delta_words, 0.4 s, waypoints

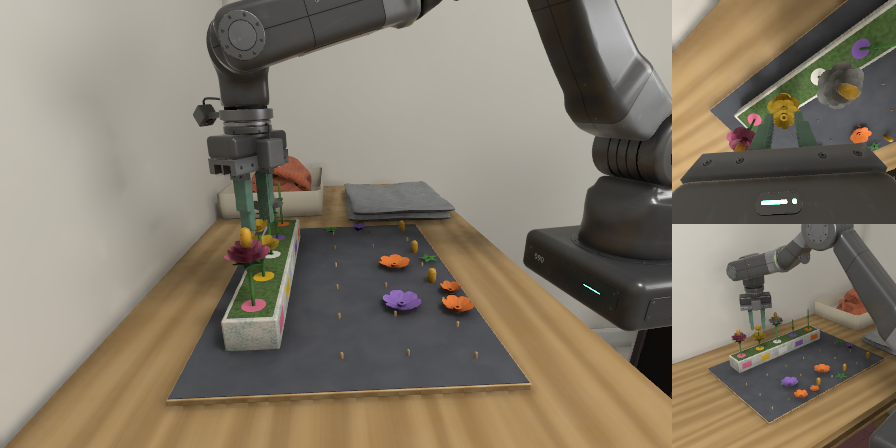R -119 159 498, 0 100 0, 47 0 88, 29. Camera 309, -1 33 95, 100 3 0

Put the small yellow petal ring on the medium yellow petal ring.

R down 3 near 1 tipaway 0 close 1
